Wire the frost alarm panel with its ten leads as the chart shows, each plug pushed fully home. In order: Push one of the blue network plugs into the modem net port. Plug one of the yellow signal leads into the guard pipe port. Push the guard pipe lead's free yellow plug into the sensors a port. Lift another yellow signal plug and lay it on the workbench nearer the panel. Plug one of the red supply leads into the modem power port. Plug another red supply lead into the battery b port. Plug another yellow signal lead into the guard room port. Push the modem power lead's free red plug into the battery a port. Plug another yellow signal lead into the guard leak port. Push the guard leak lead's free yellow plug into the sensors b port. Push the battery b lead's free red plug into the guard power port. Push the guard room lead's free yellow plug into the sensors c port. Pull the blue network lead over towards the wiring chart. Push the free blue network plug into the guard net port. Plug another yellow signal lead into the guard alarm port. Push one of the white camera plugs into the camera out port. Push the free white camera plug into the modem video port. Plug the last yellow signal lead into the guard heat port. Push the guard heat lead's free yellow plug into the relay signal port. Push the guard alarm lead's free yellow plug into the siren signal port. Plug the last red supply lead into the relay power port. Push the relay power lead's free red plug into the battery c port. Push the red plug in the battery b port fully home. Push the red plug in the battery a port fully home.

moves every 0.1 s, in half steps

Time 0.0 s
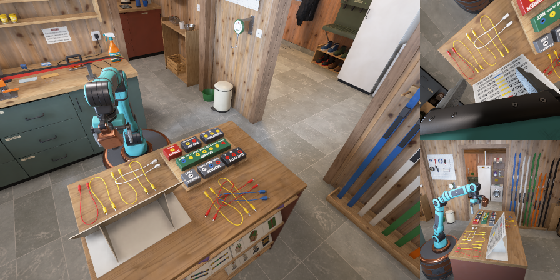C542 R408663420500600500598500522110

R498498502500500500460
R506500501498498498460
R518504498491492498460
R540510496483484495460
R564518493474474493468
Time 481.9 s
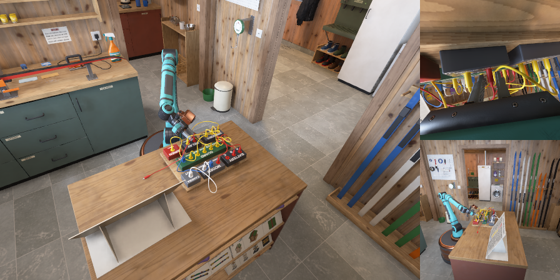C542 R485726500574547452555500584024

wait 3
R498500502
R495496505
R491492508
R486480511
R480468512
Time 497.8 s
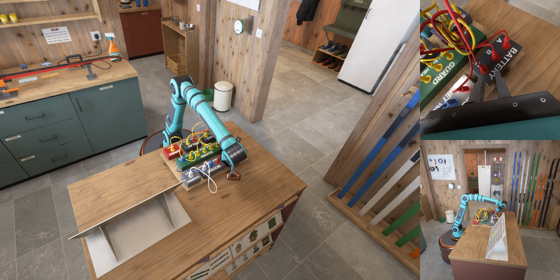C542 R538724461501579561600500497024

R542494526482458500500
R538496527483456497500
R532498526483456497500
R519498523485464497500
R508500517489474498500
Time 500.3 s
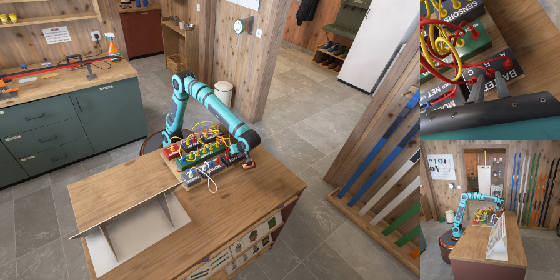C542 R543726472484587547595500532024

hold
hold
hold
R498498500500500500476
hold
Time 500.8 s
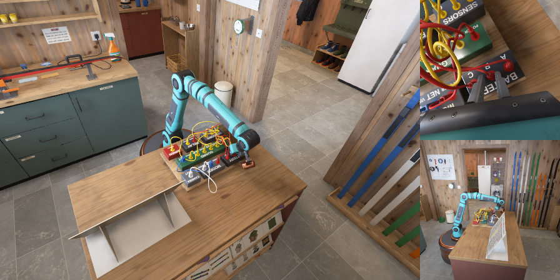C542 R543726473484587547595500532015

hold
hold
R496498501500500500500
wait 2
R496500501
R496504501
R494508501
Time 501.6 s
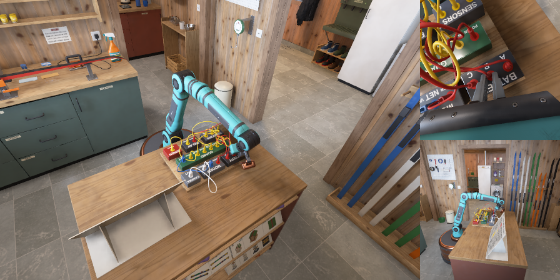C542 R543727473484587547595500532012

R494512501
R494516501
R494518501
R494520501
R494516501
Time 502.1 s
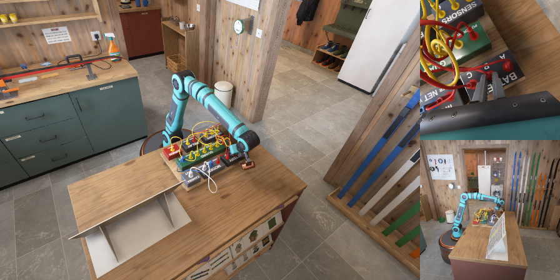C542 R543727473485586548595499532012

R498498500500500500500
hold
hold
hold
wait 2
R498496500498500500512
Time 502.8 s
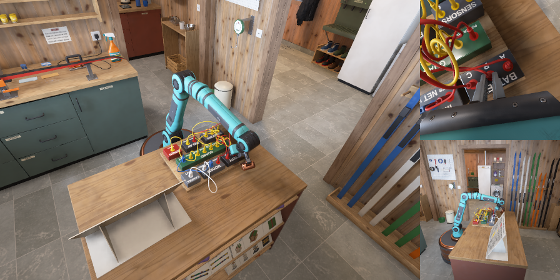C542 R543727473485586549595499532012

hold
hold
hold
R498496500
R499494496
R501492487
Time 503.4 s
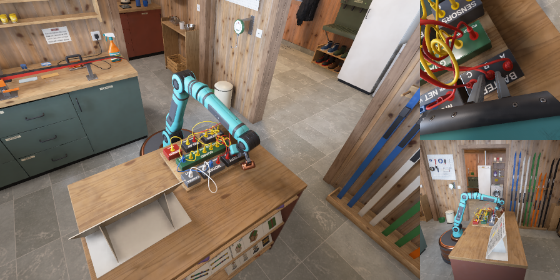C542 R543727472484586548595500532024

R507490476
R514488470
R523488475
R532488489
R542490507498498500500
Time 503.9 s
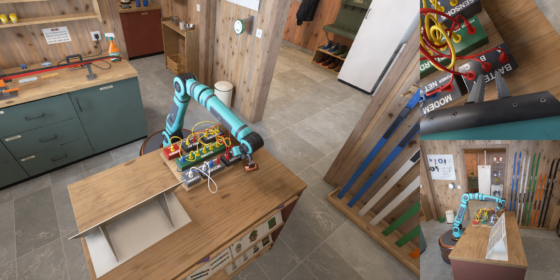C542 R547725468484586548595500532024

R546494523
R540498533
R524500538498500500500
R508502539
R496504538
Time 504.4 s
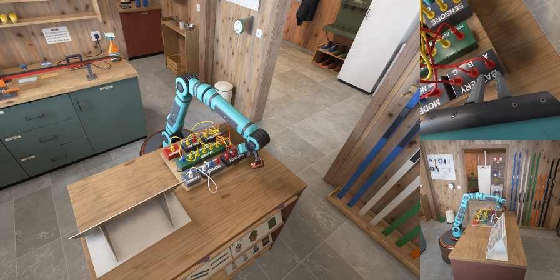C542 R554725473483587547595501533024

R491504535
R490504529
R490500522
R493500514
R495498507
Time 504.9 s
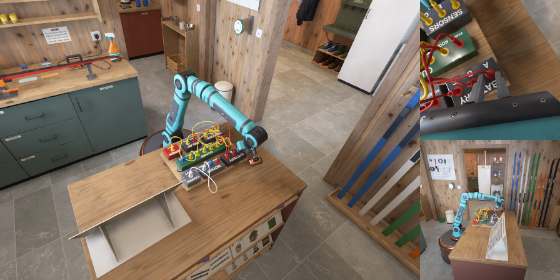C542 R553726479484587547595501532024

hold
R496498503500500500476
hold
hold
hold
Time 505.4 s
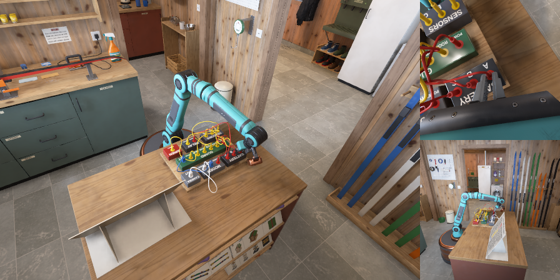C542 R553727479484587547595500532011

hold
R496496501500500500500
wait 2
R496498501
R496502501
R494506501
R494510501
R494516501
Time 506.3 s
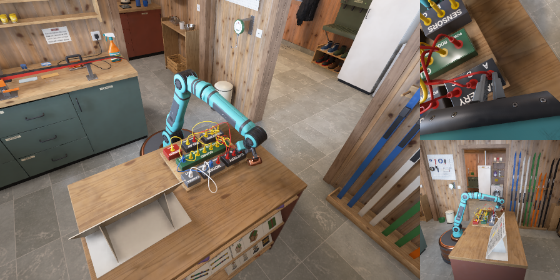C542 R553727479485587547595500532011

R494518501
R494522501
R498498500500500500500
R496496501498500500500
hold
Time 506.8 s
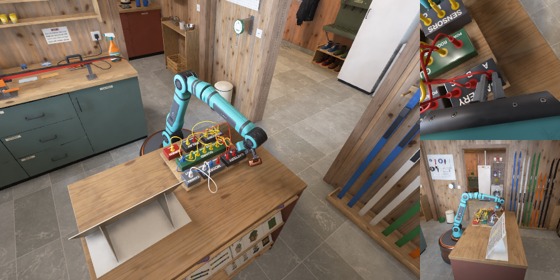C542 R553727479484586548595499532011

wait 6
R498496502500500500500
hold
hold
hold
R498496500500500500513
hold
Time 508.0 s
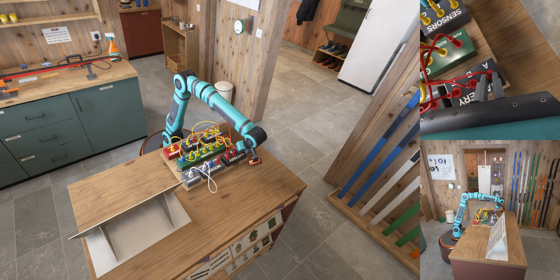C542 R553727479485587547595499532015

hold
hold
hold
R497494496
R498488490498500500500
R502482481
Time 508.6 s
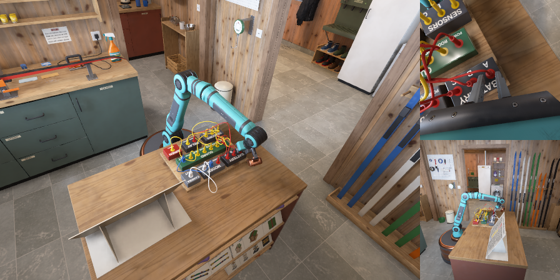C542 R553726478485587547595500532024

R509472476496498501500
R517460472494498499500
R524444477487496497500
R530424488480494492500
R535408501476492491536
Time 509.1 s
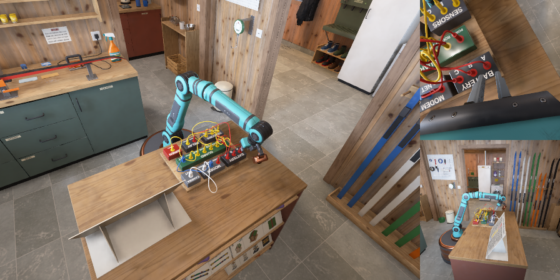C542 R558717473485591539594500534024

R536398517471490490500
R534396534471488488500
R526398558473484489500
R517404580477482488500
R507412603482480492500
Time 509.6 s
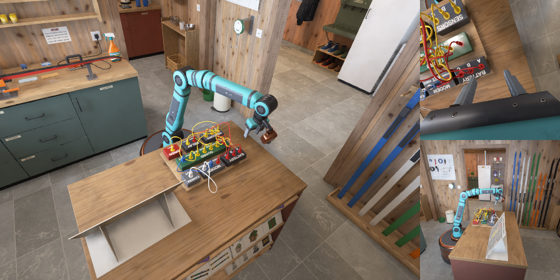C542 R564697483489597521590501543060

R500418618484478491500
R494420628486478493500
R494424626488478492500
R494428616488480492500
R494442597491482494500
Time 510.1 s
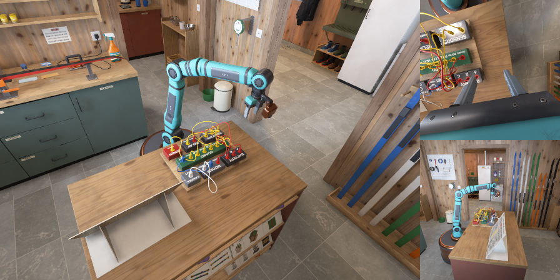C542 R564681507492599509582501557060

R494456571493488495500
R495472546497492496500
R497484525
R497490515
hold
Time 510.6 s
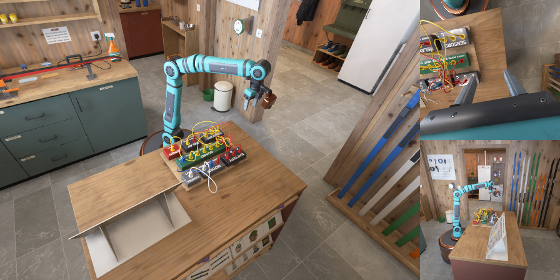C542 R563677515494600507580501560060

hold
hold
hold
hold
hold
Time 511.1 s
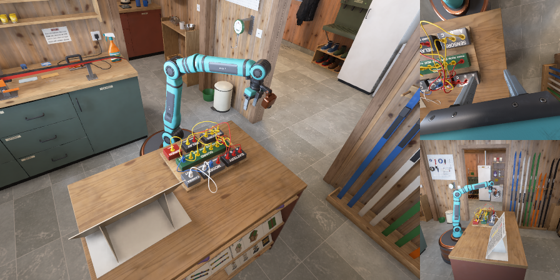C542 R563677515494600507580501560060

hold
hold
hold
hold
hold
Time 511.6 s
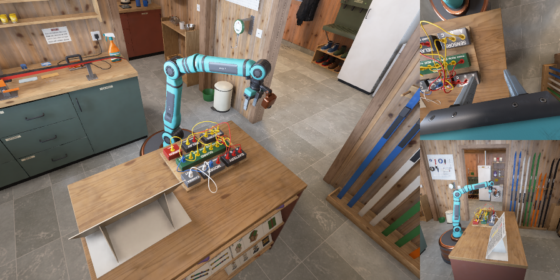C542 R563677515494600507580501560060

done
